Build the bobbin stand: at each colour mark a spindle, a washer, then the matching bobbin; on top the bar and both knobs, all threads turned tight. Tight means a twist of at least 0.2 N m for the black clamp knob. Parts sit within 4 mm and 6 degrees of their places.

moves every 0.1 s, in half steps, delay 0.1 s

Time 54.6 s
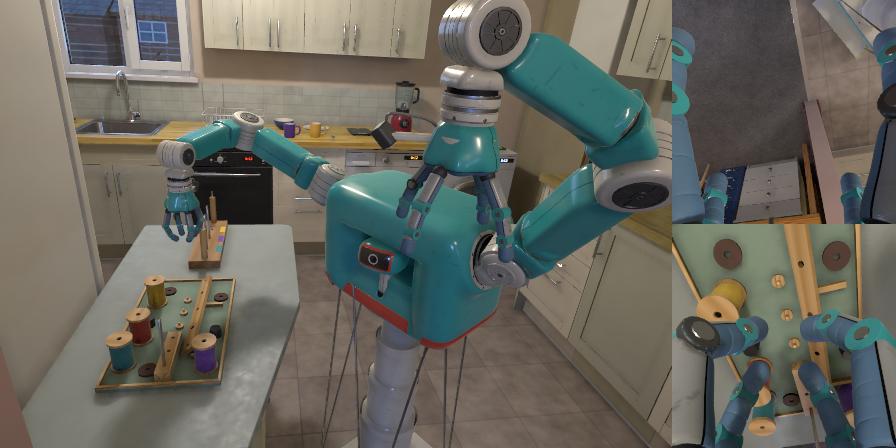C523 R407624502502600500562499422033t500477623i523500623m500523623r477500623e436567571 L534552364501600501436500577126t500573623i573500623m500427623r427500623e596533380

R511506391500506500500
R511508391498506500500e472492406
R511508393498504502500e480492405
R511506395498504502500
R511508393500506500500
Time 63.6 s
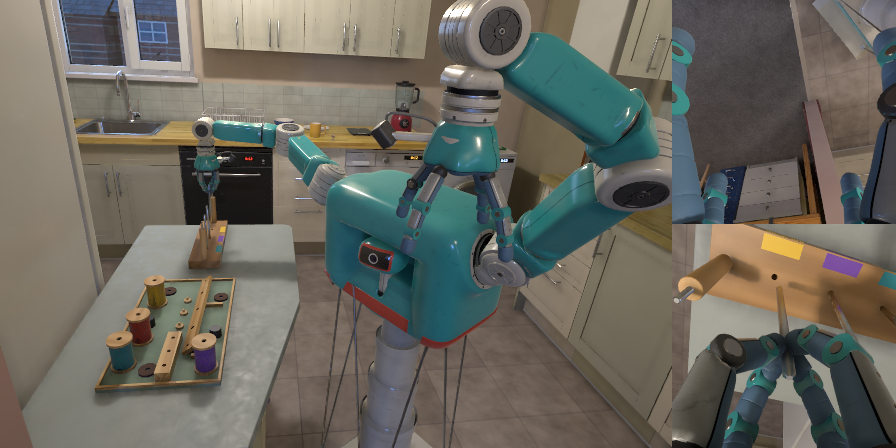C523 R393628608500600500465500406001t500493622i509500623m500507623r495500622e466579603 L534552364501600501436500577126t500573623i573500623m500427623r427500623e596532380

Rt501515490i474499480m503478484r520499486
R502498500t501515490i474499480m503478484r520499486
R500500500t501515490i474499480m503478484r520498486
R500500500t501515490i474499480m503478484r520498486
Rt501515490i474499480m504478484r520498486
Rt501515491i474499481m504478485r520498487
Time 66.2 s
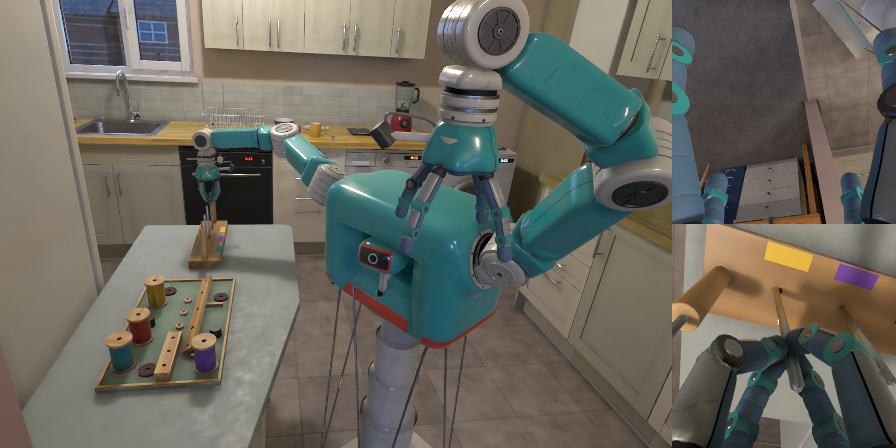C523 R393638612503600495465496406000t500495622i510500623m500509623r496500622e463580602 L534552364501600501436500577126t500573623i573500623m500427623r427500623e596532380

R502492502497500506500t500514491e511510507
R500496502498500502500r521500484
Ri475500483
hold
R502498502
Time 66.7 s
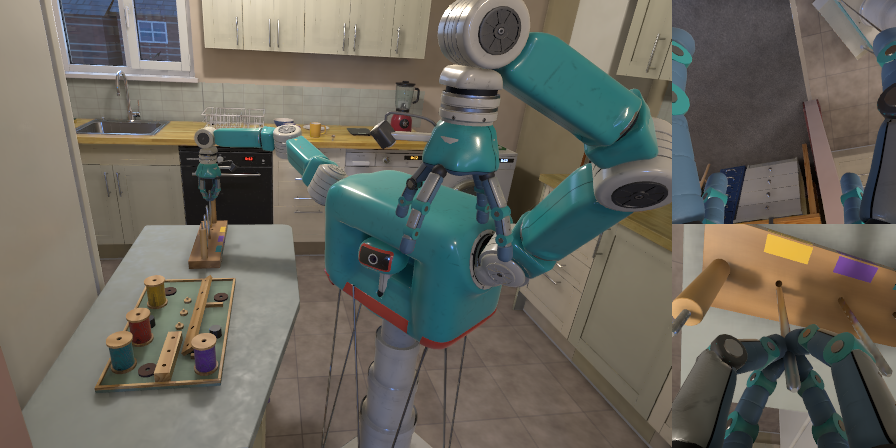C523 R393637612499600492465492407001t500494622i510500623m500509623r495500622e465581603 L534552364501600501436500577126t500573623i573500623m500427623r427500623e596533380

R504500502
R506500501
R506504501
R504510502
R502512502
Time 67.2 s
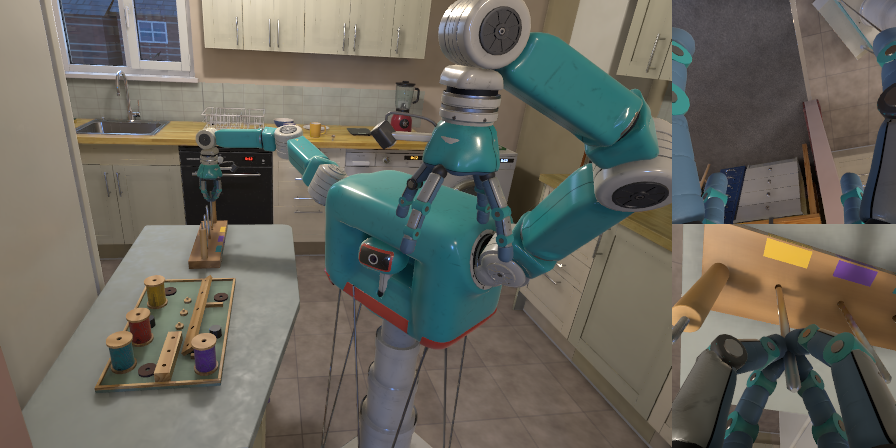C523 R394638612499600492465492407001t500494622i510500623m500509623r495500622e465581604 L534552364501600501436500577126t500573623i573500623m500427623r427500623e596533380

R500512500
hold
hold
hold
R500506500
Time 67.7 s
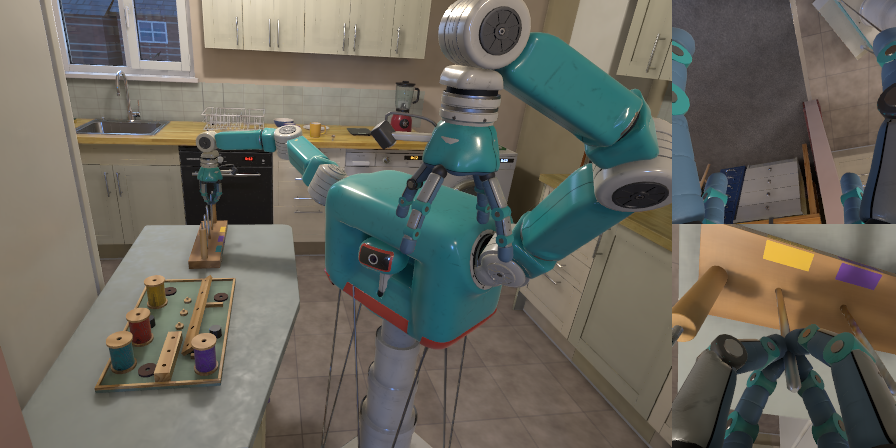C523 R393641612499600492465492407001t500494622i510500623m500509623r495500622e465581603 L534552364501600501436500577126t500573623i573500623m500427623r427500623e596533380

R498512500
R498514500
R498512500
R500506500
R500500500
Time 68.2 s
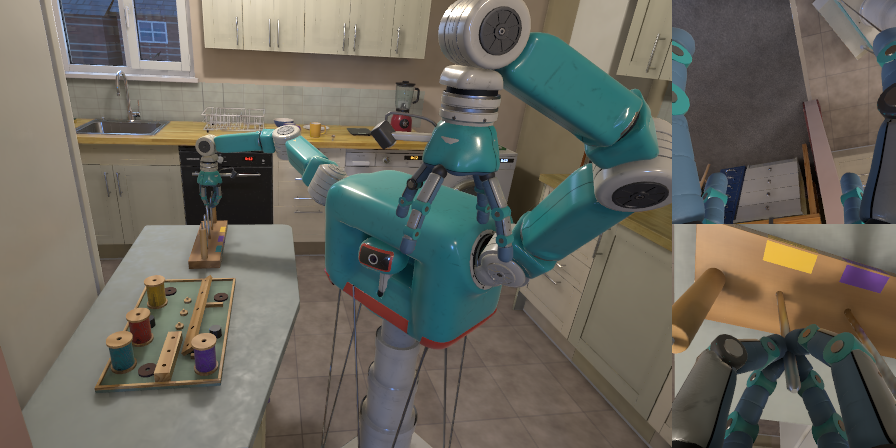C523 R393644612499600492465493407001t500494622i510500623m500509623r495500622e464582603 L534552364501600501436500577126t500573623i573500623m500427623r427500623e596533380

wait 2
Rt500494499i504500500m500504500r496500500
hold
Rt500493500i504500500m500504500r496500500
Rt500492502i504500500m500504500r496500500
Ri504500500m500504500r496500500
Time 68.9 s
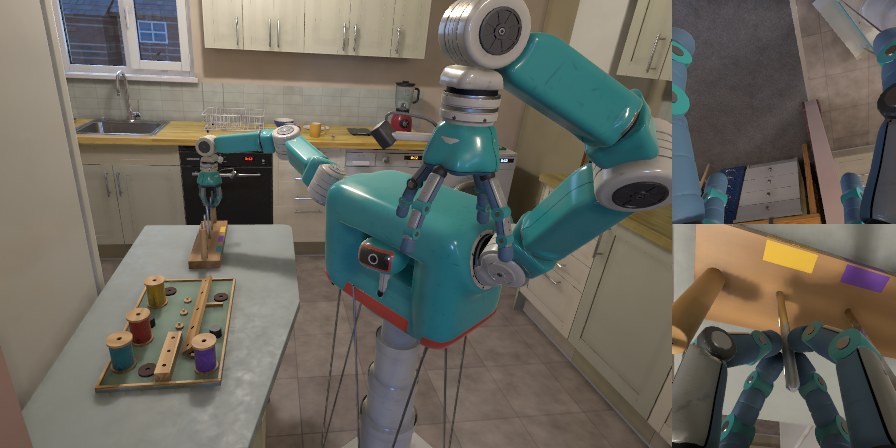C523 R393644612499600492465493407010t500488621i513500623m500512623r492500622e464582603 L534552364501600501436500577126t500573623i573500623m500427623r427500623e596533380

Ri504500500m500504500r496500500
Ri504500500m500504500r496500500
Rt500499500i504500500m500504500r496500500
Ri505500500m500504500r496500500
Ri505500500m500505500r495500500
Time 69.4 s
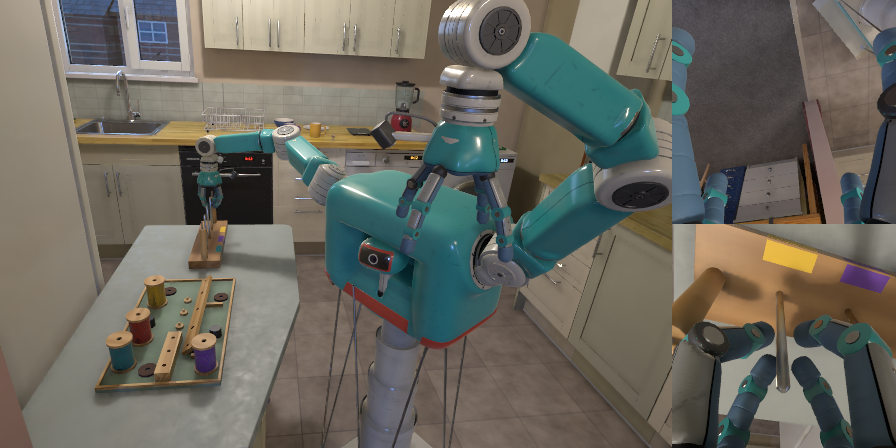C523 R393644612499600492465493407022t500482623i518500623m500517623r486500622e464582603 L534552364501600501436500577126t500573623i573500623m500427623r427500623e596533380

Ri506500500m500505500r495500500
Ri506500500m500506500r494500500
R500496500i509500501m500508501r492500501
R500480500i509500501m500509501r491500501
R502462500i510500501m500509501r491500501
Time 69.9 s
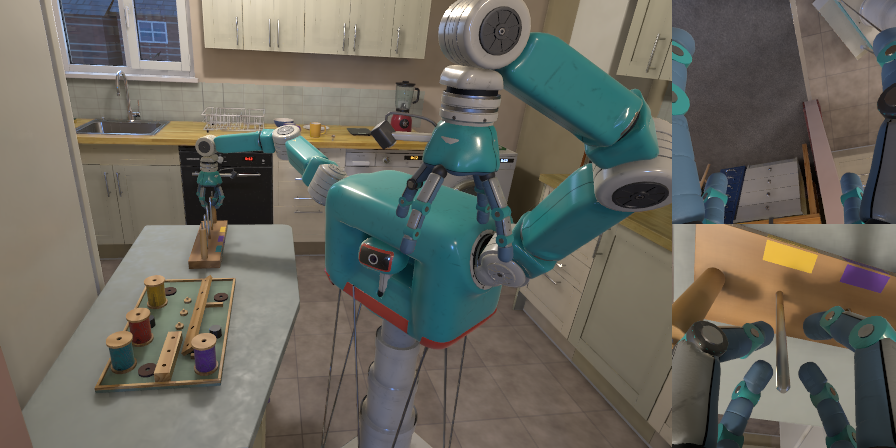C523 R393644612499600492465492407030t500482623i527500623m500525623r479500622e464582603 L534552364501600501436500577126t500573623i573500623m500427623r427500623e596533380

R502442500i509500500m500509500r491500501
R498430496500502500500i509500500m500509500r491500501
R485436467500506500500i509500499m500509499r491500500
R475452436502508500500m500509499r492500500
R469476414502508498500
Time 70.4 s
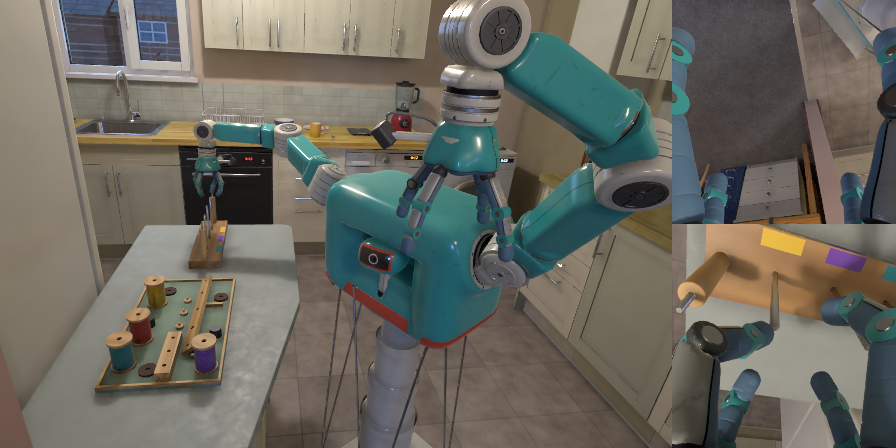C523 R392630609499600492463492407043t500482623i540500624m500538624r466500623e464579602 L534552364501600501436500577126t500573623i573500623m500427623r427500623e596533380

R470498404502508498500i502500500m500504500
R471512400502508500500
R477520400502508500500
R482526403500508500500
R486530403500508500500
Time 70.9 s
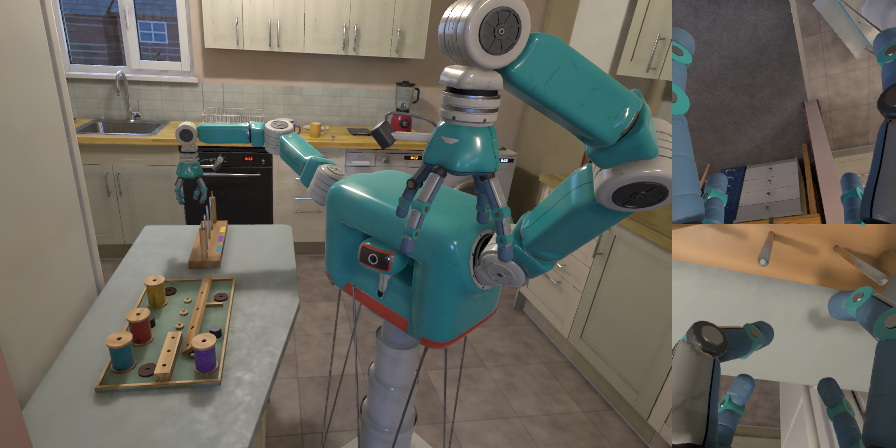C523 R385629583500600495456495410049t500482623i544500623m500544623r461500623e457576597 L534552364501600501436500577126t500573623i573500623m500427623r427500623e596533380

R490532403502508500500
R492534402502508500500
R496536404500508500500
R498538406500508500500
R502542407502508500500e460488455
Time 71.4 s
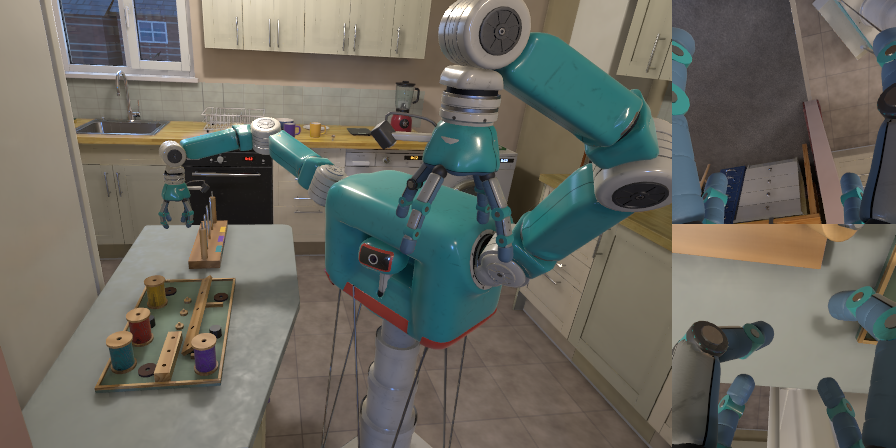C523 R382639556500600497449497414049t500482623i544500623m500544623r461500623e447574589 L534552364501600501436500577126t500573623i573500623m500427623r427500623e596533380

R506544405502508500500
R508542405500508500500
R513548413500508498500
R513548421500508500500
R514546431500508500500
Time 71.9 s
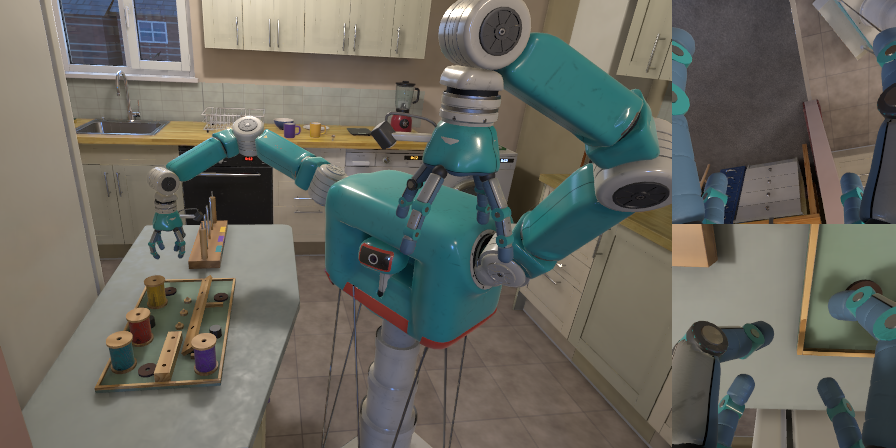C523 R384652531500600499442499418049t500482623i544500623m500544623r461500623e436572575 L534552364501600501436500577126t500573623i573500623m500427623r427500623e596533380

R512538453500506500500
R508530471
R505516490500502500500
hold
hold
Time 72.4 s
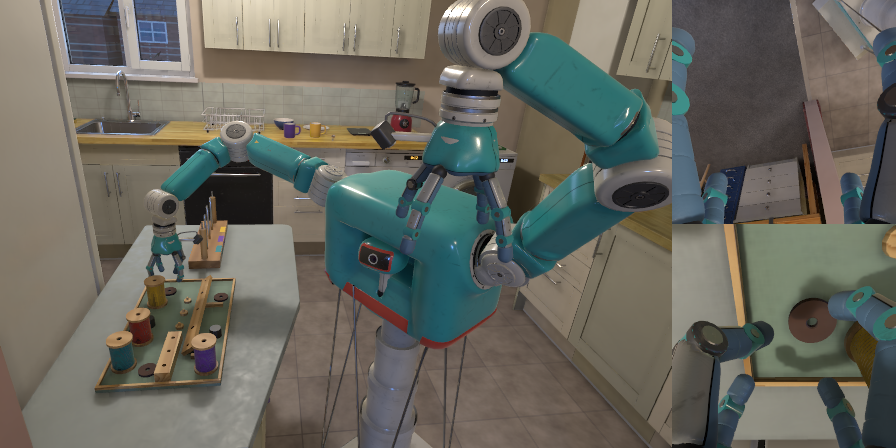C523 R387662519500600500438500421049t500482623i544500623m500544623r461500623e431574566 L534552364501600501436500577126t500573623i573500623m500427623r427500623e596533380

hold
hold
hold
R500496502
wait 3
Rt500511499i496500500m500496500r506500502
Rt500517492r505500502
Rt500522485i496500500m500496500r513500498
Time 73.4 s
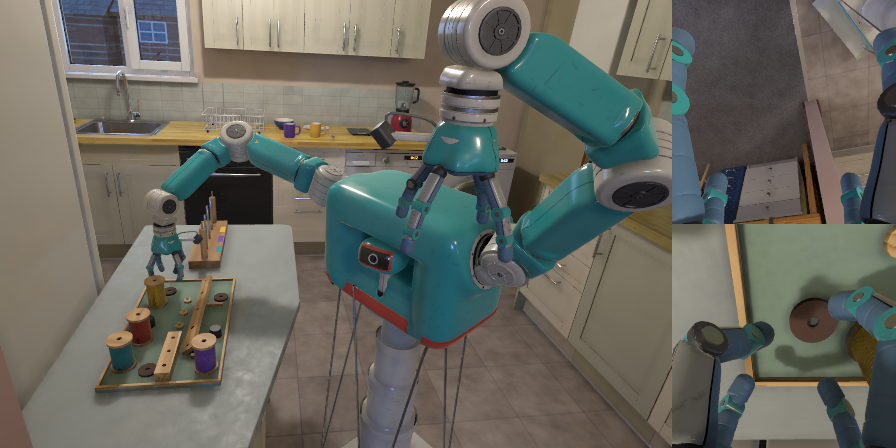C523 R387661519500600500438500421046t500484623i544500623m500544623r461500624e431574567 L534552364501600501436500577126t500573623i573500623m500427623r427500623e596532380

Rt500521483r513500497
Rt500516485r513500497
Rt500513487r512500496
Rt500511487r512500495
Rt500509485r512500495
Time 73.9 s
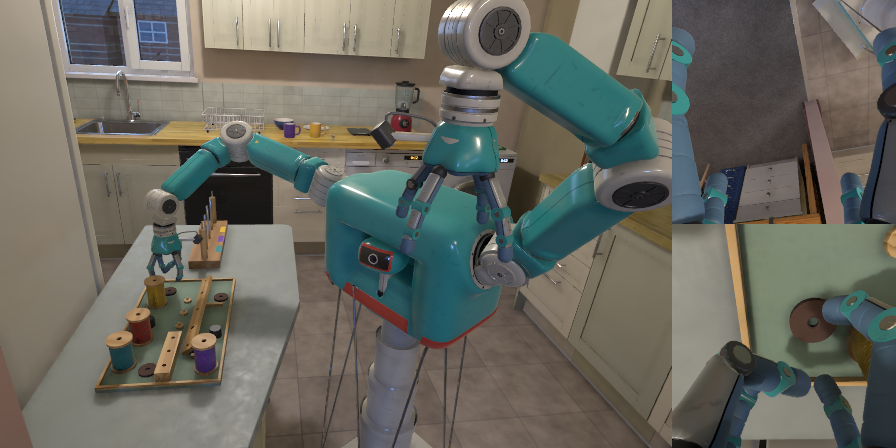C523 R387661519500600500438500421012t500514602i540500623m500540623r478500621e431574567 L534552364501600501436500577126t500573623i573500623m500427623r427500623e596532380

Rr511500494
Rr511500494
Rt500500496r510500493
Rt500500497r510500493
Rt500500497r506500500
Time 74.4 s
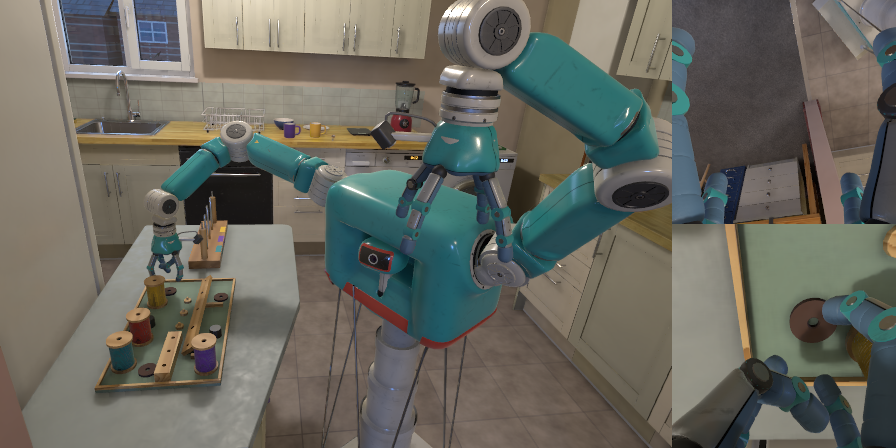C523 R387661519500600500438500421003t500523586i540500623m500540623r495500613e431574567 L534552364501600501436500577126t500573623i573500623m500427623r427500623e596533380

Rt500500498r509500492
Rr509500492
Rr509500491
Rt500500501r507500492
Rr507500493
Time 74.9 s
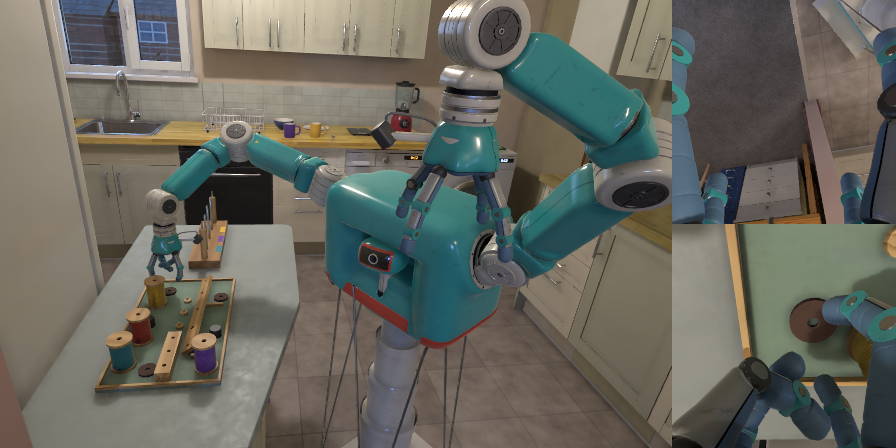C523 R387661519500600500438500421004t500523583i540500623m500540623r507500603e431574567 L534552364501600501436500577126t500573623i573500623m500427623r427500623e596533380

Rr506500494
Rt500500502r505500495
hold
hold
R498516502
R496536504500498500500
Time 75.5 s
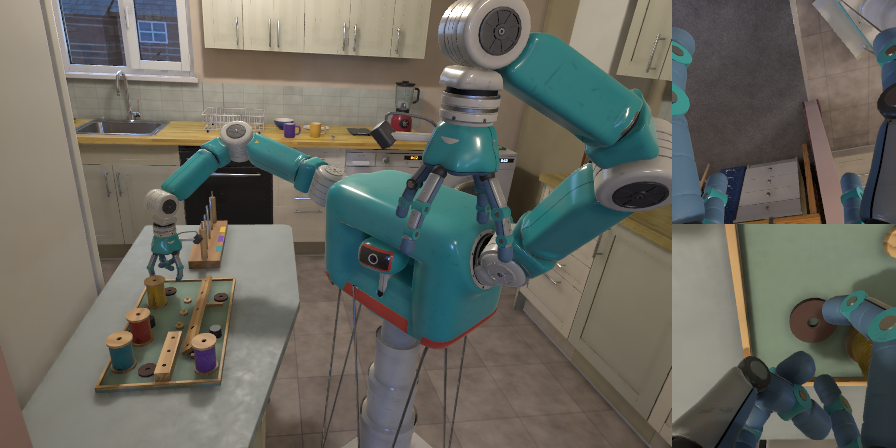C523 R387662519500600500438500421003t500524584i540500623m500540623r513500599e431574567 L534552364501600501436500577126t500573623i573500623m500427623r427500623e596533380

R498540502
R500532500e491508485
R502516500
R502502502
hold
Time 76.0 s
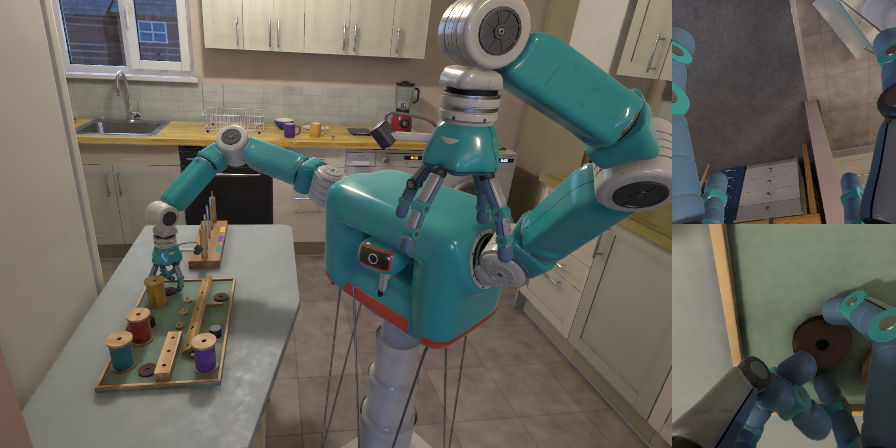C523 R386670519500600500439500421003t500524583i540500623m500540623r513500598e429577563 L534552364501600501436500577126t500573623i573500623m500427623r427500623e596532380

R500498502
Ri494500500m500494500
hold
hold
Ri495500500m500495500
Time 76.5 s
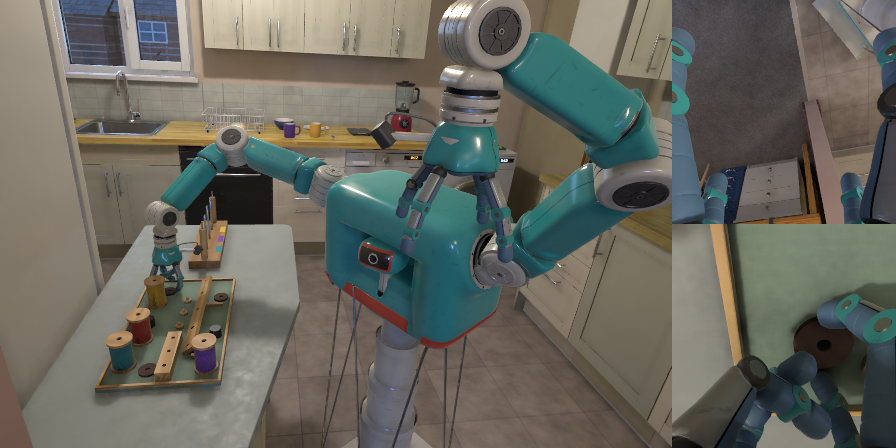C523 R386670520500600500439500421000t500524584i536500623m500536623r513500598e429577563 L534552364501600501436500577126t500573623i573500623m500427623r427500623e596532380

Ri495500500m500495500
Ri495500500m500495500
Ri494500500m500495500
Rm500495500
Rt500499501i494500500m500494500
Ri493500499m500493499
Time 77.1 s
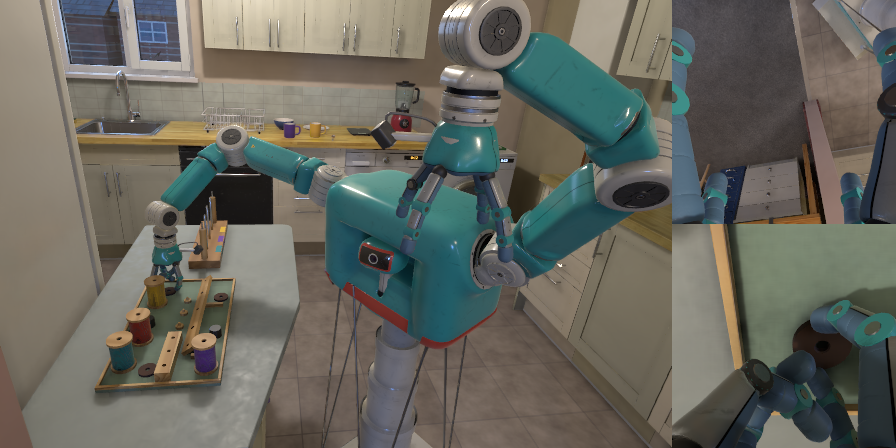C523 R386670520500600500439500421000t500524583i531500624m500531624r513500599e429577563 L534552364501600501436500577126t500573623i573500623m500427623r427500623e596532380

Rt500499501i492500498m500492498
Ri491500498m500491498
hold
hold
hold
